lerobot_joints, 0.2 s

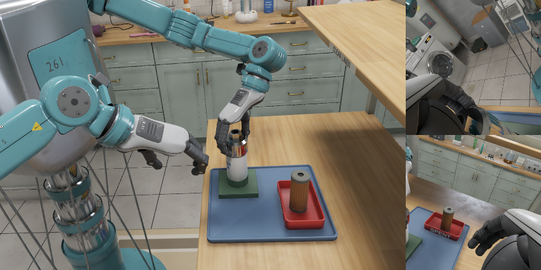R joints 31 55 -36 130 48 -66 58, 422 -166 1034, -4 40 -91, 99 10 0, 55, tips 15 12 124, 21 82 125, 4 82 125. L joints 64 12 -62 54 92 -87 -89, 484 56 940, 0 0 -100, 54 84 0, 52, tips 16 -12 125, 21 -79 126, 3 -79 126. Torso joints 395. Base. Camera 621 -611 1378, -26 82 -51, 96 26 -9
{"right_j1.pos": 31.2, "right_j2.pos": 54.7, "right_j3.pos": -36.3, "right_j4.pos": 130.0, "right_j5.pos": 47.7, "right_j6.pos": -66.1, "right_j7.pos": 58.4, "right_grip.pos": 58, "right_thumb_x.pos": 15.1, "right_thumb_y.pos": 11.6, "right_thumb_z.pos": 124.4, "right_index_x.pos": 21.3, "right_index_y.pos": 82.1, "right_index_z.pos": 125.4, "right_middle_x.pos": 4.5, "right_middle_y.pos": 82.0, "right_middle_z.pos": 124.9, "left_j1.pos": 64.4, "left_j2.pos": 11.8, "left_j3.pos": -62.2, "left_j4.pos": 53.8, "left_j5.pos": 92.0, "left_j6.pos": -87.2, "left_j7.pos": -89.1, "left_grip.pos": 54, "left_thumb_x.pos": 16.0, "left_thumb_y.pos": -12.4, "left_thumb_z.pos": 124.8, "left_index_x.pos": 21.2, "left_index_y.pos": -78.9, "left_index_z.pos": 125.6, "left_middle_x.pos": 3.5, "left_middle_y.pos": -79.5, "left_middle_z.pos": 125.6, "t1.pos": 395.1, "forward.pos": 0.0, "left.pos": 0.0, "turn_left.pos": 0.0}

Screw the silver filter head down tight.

{"right_j1.pos": 31.3, "right_j2.pos": 54.6, "right_j3.pos": -36.3, "right_j4.pos": 130.1, "right_j5.pos": 47.6, "right_j6.pos": -66.2, "right_j7.pos": 58.5, "right_grip.pos": 58, "right_thumb_x.pos": 15.2, "right_thumb_y.pos": 11.4, "right_thumb_z.pos": 124.3, "right_index_x.pos": 21.2, "right_index_y.pos": 82.3, "right_index_z.pos": 125.4, "right_middle_x.pos": 4.5, "right_middle_y.pos": 82.1, "right_middle_z.pos": 125.0, "left_j1.pos": 67.0, "left_j2.pos": 7.5, "left_j3.pos": -63.4, "left_j4.pos": 45.7, "left_j5.pos": 92.4, "left_j6.pos": -92.8, "left_j7.pos": -100.2, "left_grip.pos": 56, "left_thumb_x.pos": 15.7, "left_thumb_y.pos": -12.3, "left_thumb_z.pos": 124.6, "left_index_x.pos": 21.2, "left_index_y.pos": -80.1, "left_index_z.pos": 125.5, "left_middle_x.pos": 3.6, "left_middle_y.pos": -80.8, "left_middle_z.pos": 125.5, "t1.pos": 395.1, "forward.pos": -0.2, "left.pos": 0.0, "turn_left.pos": 0.0}
